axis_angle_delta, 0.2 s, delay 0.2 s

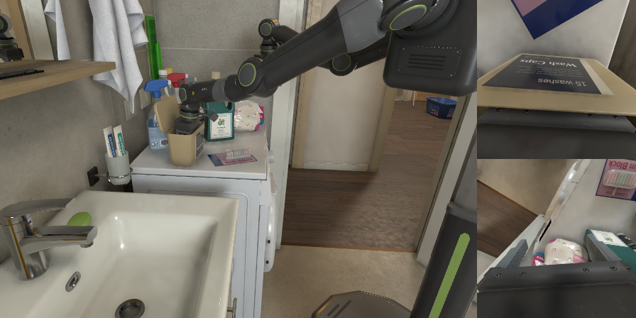R 643 -5 1105, 3 -8 -100, 15 99 -7, 110. L 693 355 901, 11 8 -99, -61 79 0, 21. Camera -176 875 1305, 68 -61 -40, -66 -75 2

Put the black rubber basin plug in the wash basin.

right position: 0.0 0.0 0.0
left position: -0.1 0.0 1.9; rotation: 0.51 -0.43 0.74 0.4; gripper: 1.2
